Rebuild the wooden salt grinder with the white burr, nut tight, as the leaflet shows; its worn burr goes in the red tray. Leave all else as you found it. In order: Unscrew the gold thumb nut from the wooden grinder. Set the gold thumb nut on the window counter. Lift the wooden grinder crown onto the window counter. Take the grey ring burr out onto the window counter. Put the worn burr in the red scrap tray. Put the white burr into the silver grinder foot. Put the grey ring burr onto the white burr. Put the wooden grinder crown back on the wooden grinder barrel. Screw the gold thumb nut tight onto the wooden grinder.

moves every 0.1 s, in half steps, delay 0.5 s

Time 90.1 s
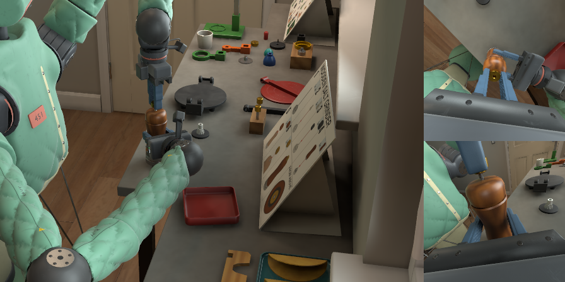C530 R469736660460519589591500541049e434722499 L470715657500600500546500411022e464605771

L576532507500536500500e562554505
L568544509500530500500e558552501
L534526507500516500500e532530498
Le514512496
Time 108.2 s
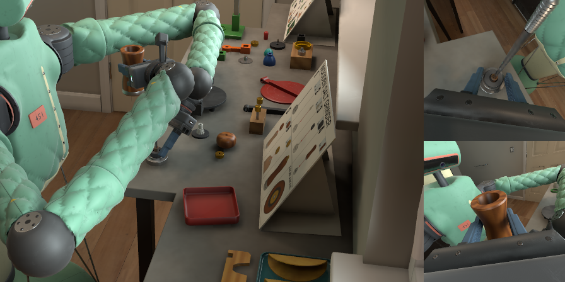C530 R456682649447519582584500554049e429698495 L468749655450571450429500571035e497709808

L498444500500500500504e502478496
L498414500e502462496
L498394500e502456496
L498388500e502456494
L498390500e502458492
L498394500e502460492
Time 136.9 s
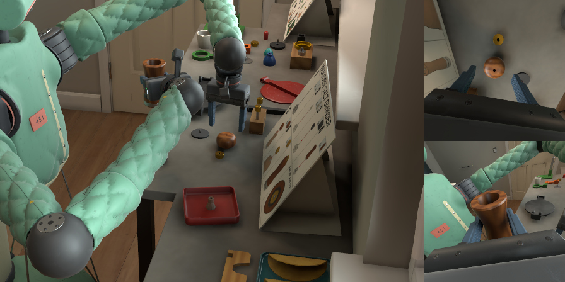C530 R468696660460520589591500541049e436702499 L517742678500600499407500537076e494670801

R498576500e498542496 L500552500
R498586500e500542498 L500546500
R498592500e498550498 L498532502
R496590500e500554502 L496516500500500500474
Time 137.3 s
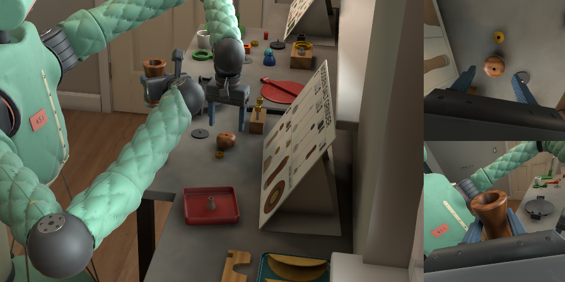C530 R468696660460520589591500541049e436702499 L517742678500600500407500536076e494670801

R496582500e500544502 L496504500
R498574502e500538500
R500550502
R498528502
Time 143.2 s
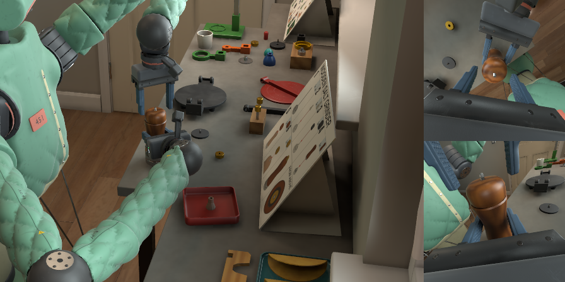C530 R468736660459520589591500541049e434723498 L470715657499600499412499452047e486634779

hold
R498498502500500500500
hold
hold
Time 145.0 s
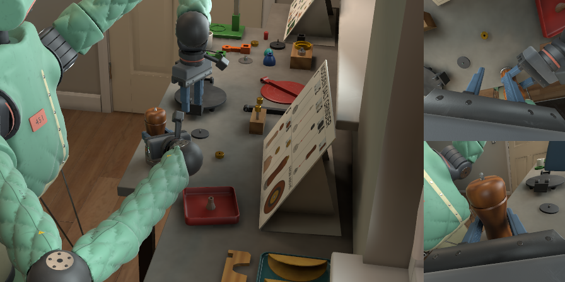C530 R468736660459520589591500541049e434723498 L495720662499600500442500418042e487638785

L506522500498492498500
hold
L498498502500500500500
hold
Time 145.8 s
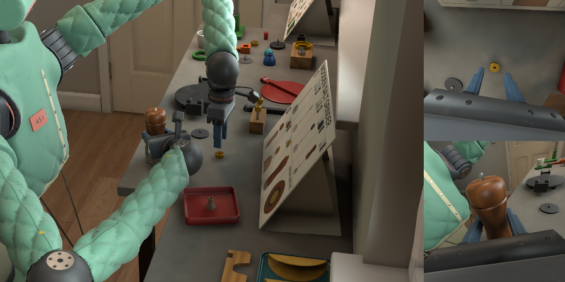C530 R468736660459519589591500541049e434723498 L513745662500600500471500404042e495647780

L498542502e518524484
L498528502e512514486
L498516502
hold
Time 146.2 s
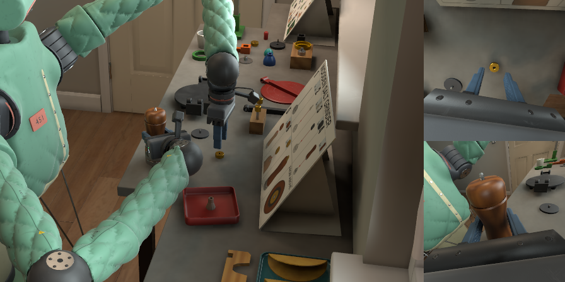C530 R468736660459519589591500541049e434723498 L513746662500600500471500404042e495648780

hold
L498496502500500500476
hold
hold
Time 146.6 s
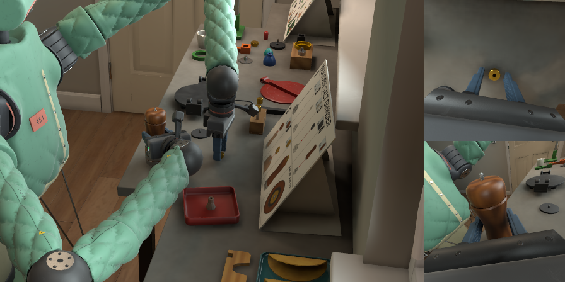C530 R468736660459519589591500541049e434723498 L512755662500600500471500404042e498651778

hold
hold
hold
L498494500500500500492
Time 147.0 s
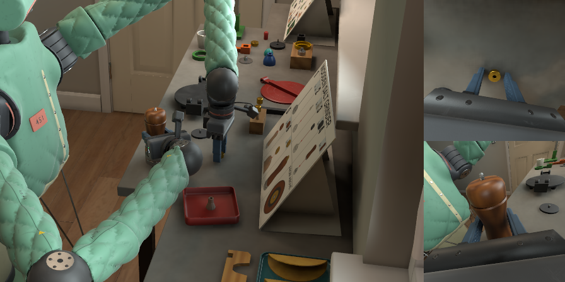C530 R468736660459519589591500541049e434723498 L512756662500600500471500404041e498652778

L498472500500498500500
L496448500500496500500
L480422498500486500500e480468504
L460410495500474500500e472452500
L446406489500470500500e470446496
L440406489500470500500e468448496
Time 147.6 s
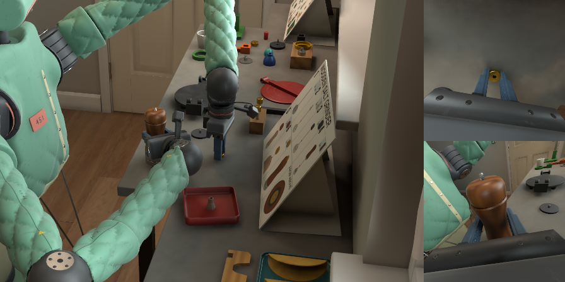C530 R468736660459519589591500541049e434723498 L512755662499600500471500404022e498652778

L436408491500470500500e466448495
L434408491500470500500e464448495
L428412491500470500500e460448493
L424416493500470502500e458448493
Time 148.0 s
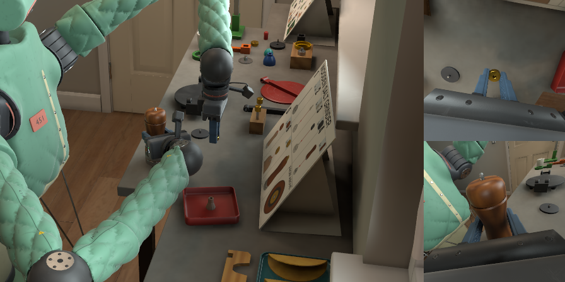C530 R468736660459520589591500541049e434723498 L507739661500600500484500401022e493644779

L420422493500468502500e456448493
L418432493500464502500e456448491
L424460497500464500500e462458487
L436484499500466500500e472468488
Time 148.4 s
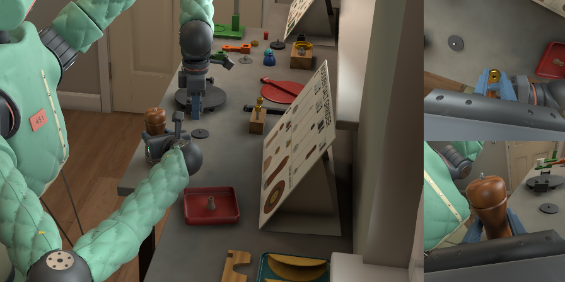C530 R468736660459520589591500541049e434723498 L494721659500600500506500400022e484631780

L458508501500474500500e488482486
L476520502500482502500e500494486
L490516502
L496504502500496500500
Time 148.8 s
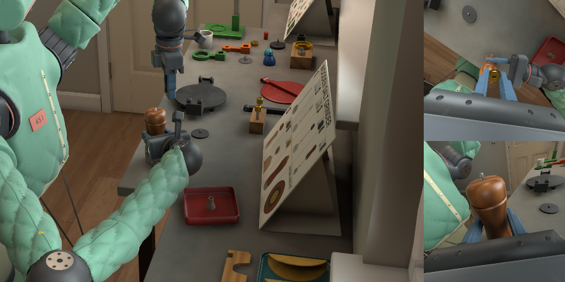C530 R468736660459519589591500541049e434723498 L477706657500600500530500405022e473619779

hold
hold
L498506502498502500500
L498516502
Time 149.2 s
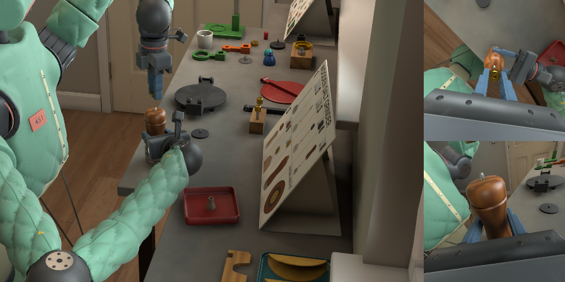C530 R468736660459519589591500541049e434723498 L470708657499600500545501411022e468613777

L498526502
L498528502
L498524502
L498516502500506500500
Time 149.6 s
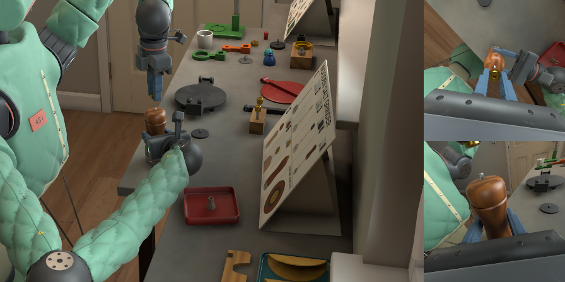C530 R468736660459519589591500541049e434723498 L469709657500600500546500411022e468613776

L498508502500546498500e532530500
L498502502500588498500e552554511
L498498502498608500500e560568515
L500500502500614500500
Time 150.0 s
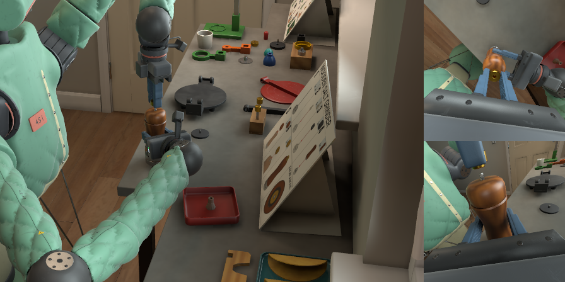C530 R468736660459519589591500541049e434723498 L469715657500600500546500411022e470615775

L498498502500616500500e558572509
L498498502500614500500e552568507
L498498502500614500500
L498498502500614500500e546566503
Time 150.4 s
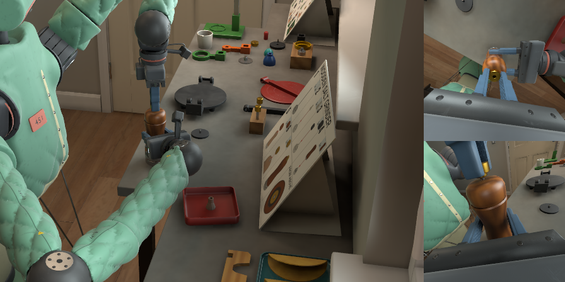C530 R468736660459519589591500541049e434723498 L469716657500600500496500400022e478623777

L498500502500616500500
L498500502500614500500e540562501
L498500502500616500500
L498500502500614500500e536562497
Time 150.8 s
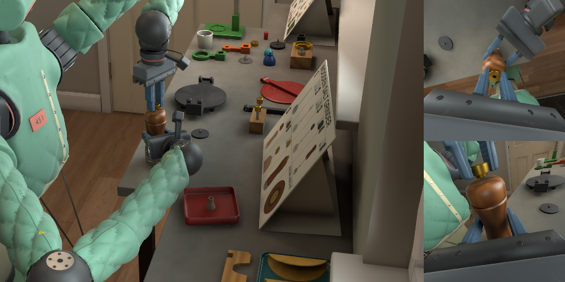C530 R468736660459519589591500541049e434723498 L469716657500600500430500428022e485633778

L498500502500614500500
L498500502500614500500e532560494
L498500502500616500500
L498500502500616500500e528558492
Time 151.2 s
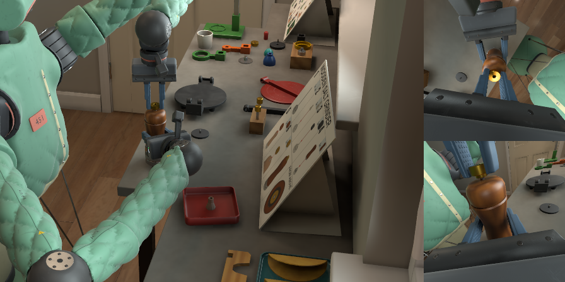C530 R468736660459519589591500541049e434723498 L469716657500600500400500504022e494645779

L498500502500616500500
L498500502500616500500e524556490
L498500502500616500500
L496500502500614500500e522556490
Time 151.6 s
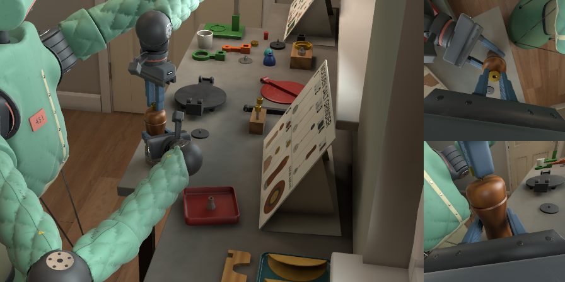C530 R468736660459520589591500541049e434723498 L470716657500600500444500583022e502659778

L498500502500616500500
L498500502498614500500e518556490
L498500502498612500500
L496500502500608500500
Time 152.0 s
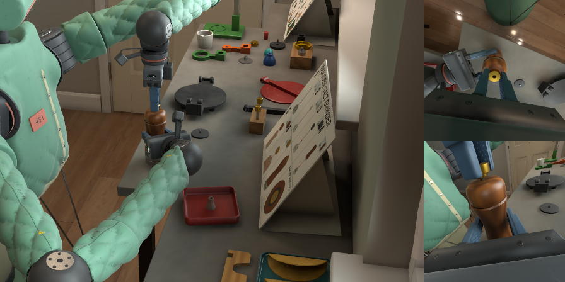C530 R468736660459519589591500541049e434723498 L470716657500600500513500599022e505667777

L498500502500566500500
L498500502500528500500
hold
hold
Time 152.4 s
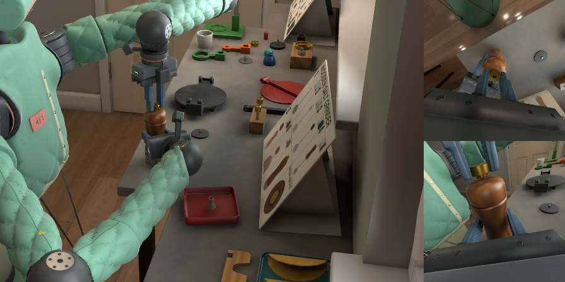C530 R468736660459519589591500541049e434723498 L470716657500600500583500556022e509677774

L498500502500498500511
hold
hold
hold
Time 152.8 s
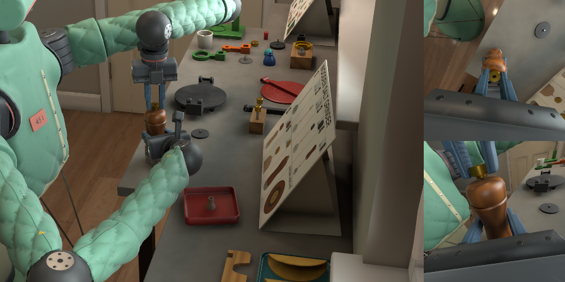C530 R468736660459520589591500541049e434723498 L469716657500600500598500519022e512684772

L498496502500492500500e498498506
L498496502500456500500e492480508
L498496502500414500500
L498496502500394500500e486462516
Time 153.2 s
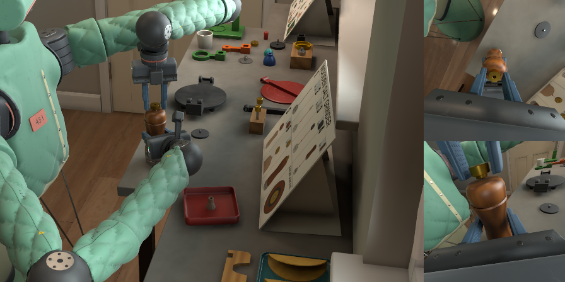C530 R468736660459519589591500541049e434723498 L469716657500600500598500519033e512685772

L498498502500390500500
L498498502500388500500e484460514
L498498502500388500500
L498496502500390500500e482458514
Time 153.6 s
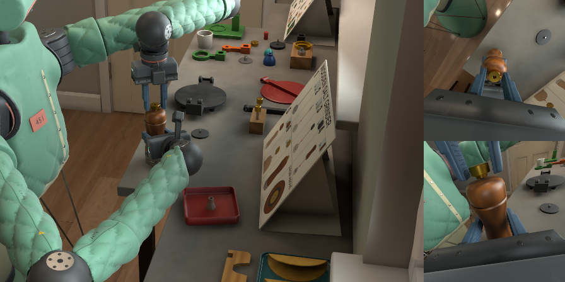C530 R468736660459519589591500541049e434723498 L469716657500600500588500548033e510680773

L498496502500388500500
L498496502500390500500e480458512
L500498502500388500500
L500496502500388498500e478458508
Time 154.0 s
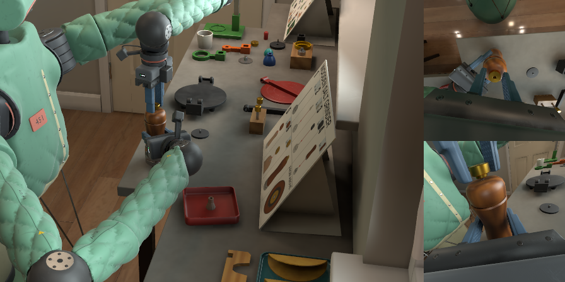C530 R468736660459519589591500541049e434723498 L469716657500600500536500593033e508672775

L498496502500388500500e476456506
L496496502500388500500
L498498502500390500500e476456504
L500498502500388500500
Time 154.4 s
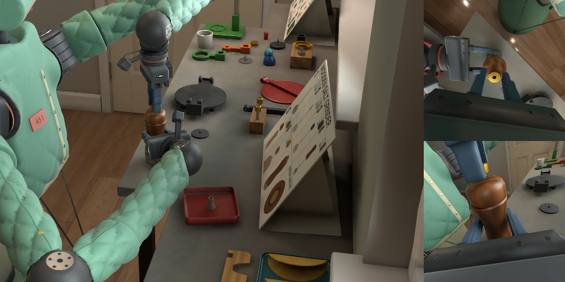C530 R468736660459519589591500541049e434723498 L469716657500600500449500586033e502660778

L498498502500390500500e474454502
L498498502500388500500
L498496502500388500500e470450498
L498496502500390500500
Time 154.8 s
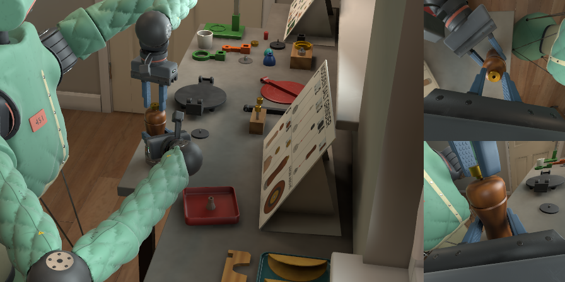C530 R468736660459519589591500541049e434723498 L469716657500600500405500531033e498652779

L498496502500388500500e464448495
L498498502500390500500
L498496502500390500500e460448489
L500498504500388500500
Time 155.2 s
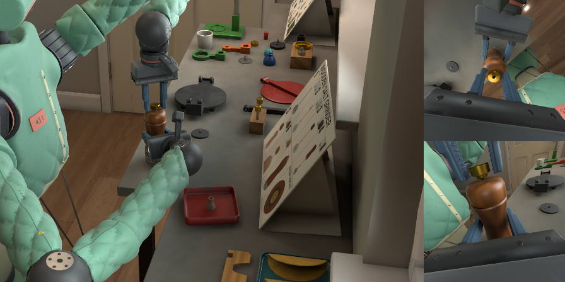C530 R468736660459519589591500541049e434723498 L469716656500600500411500454033e491641779

L500496504498392500500e454444485
L498498502500388500500
L498496502500396498500
L498498502500434498500
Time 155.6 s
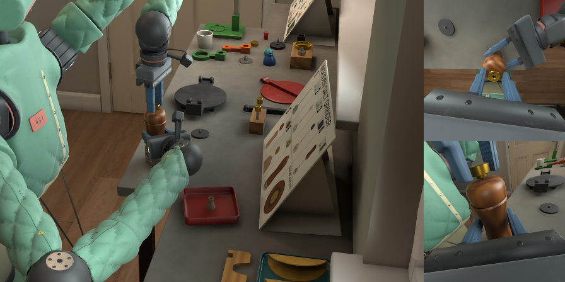C530 R468736660459519589591500541049e434723498 L469716656500600500473500404033e483629777

hold
hold
L500498502500500500484
Le504502496
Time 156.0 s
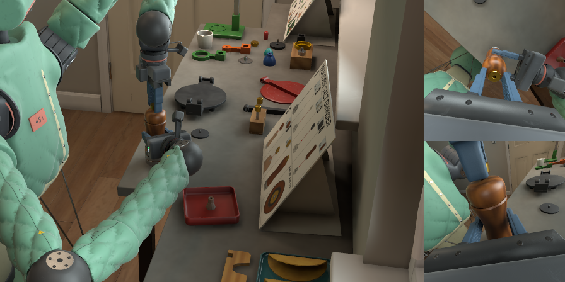C530 R468736660459519589591500541049e434723498 L469716657500600500557500418033e469613773

hold
hold
L498496502498508500500
L498496502498546500500e534532509
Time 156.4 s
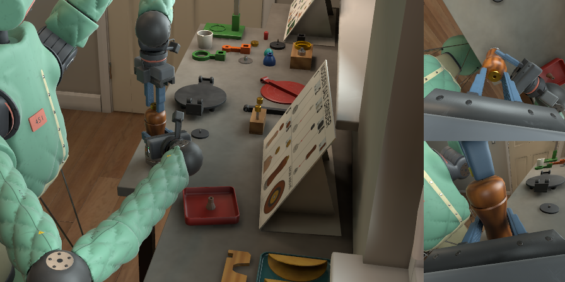C530 R468736660459519589591500542049e434723499 L469716657500600500566500425033e468611773

L498496502500586500500
L498496502500608500490e566568517
L500496502500608500500
L498496502500608500500e556568511
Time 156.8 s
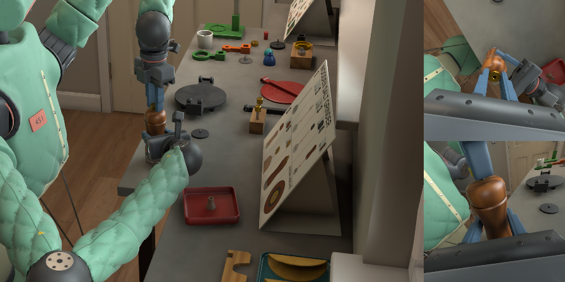C530 R468736660459519589591500541049e434723498 L469716657500600500566500425024e467611773

L498498502500612500500
L498498502500610500500e550564507
L498498502500612500500
L498498502500612500500e544562503
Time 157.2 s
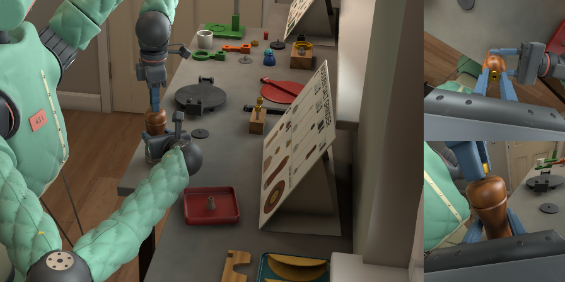C530 R468736660459520589591500541049e434723498 L470716657500600500501500400024e478623777

L498498502500610500500
L498498502500610500500e538560501
L498498502500612500500
L498498502500612500500e534558499
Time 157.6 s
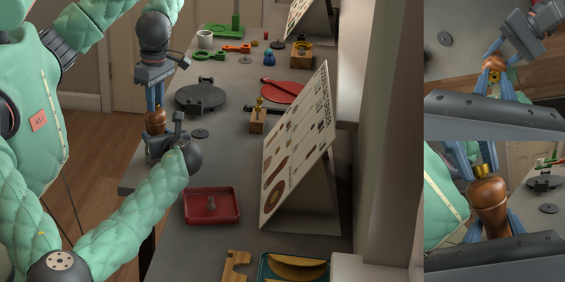C530 R468736660459519589591500541049e434723498 L470716657500600500436500423024e486633778

L498498502500612500500
L498498502500612500500e532558496
L498498502500608500500
L498498502500608500500e528556494
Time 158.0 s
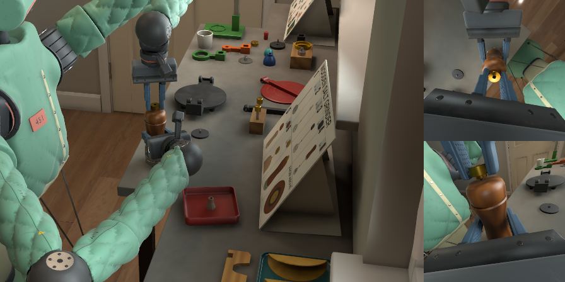C530 R468736660459519589591500541049e434723498 L469716657500600500400500493024e493644779

L498498502498610500500
L498498502498612500500e524556494
L498498502500612498500
L498498502500612498500e522554490
